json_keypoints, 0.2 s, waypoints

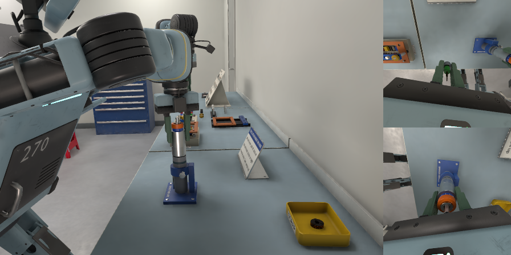R 424 99 173, 0 -1 -100, 93 37 0, 38. L 426 325 275, -1 0 -100, -18 -98 0, 16. Base. Camera 543 -631 386, -11 96 -25, 99 10 -4
{"right": {"points": [424.1, 99.5, 292.8, 396.9, 87.9, 172.9, 450.7, 109.6, 172.7]}, "left": {"points": [426.2, 325.0, 395.1, 422.2, 306.8, 275.1, 428.8, 342.7, 275.0]}, "base": [0.0, 0.0, 0.000]}

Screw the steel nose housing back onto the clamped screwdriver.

{"right": {"points": [422.1, 99.5, 291.8, 412.9, 99.2, 171.7, 432.8, 97.3, 171.8]}, "left": {"points": [426.3, 325.0, 395.1, 423.9, 314.8, 275.2, 427.5, 334.5, 275.1]}, "base": [0.0, -0.1, 0.000]}
